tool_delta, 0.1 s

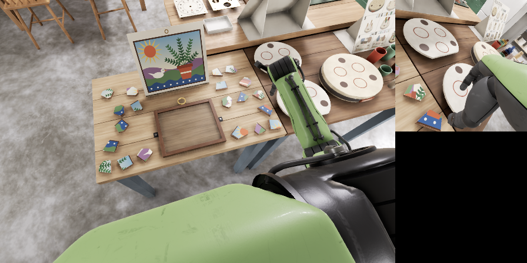R 325 633 501, 3 100 1, 73 -3 69, 31, tips 15 15 125, 15 78 126, 6 44 74, -10 40 66. Base. Head -17 64. Camera 796, 0 90 44, 100 0 0

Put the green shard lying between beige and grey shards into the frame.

R500500501500500500501t500500500i500500500m500499500r500499500 B500500500 E500500
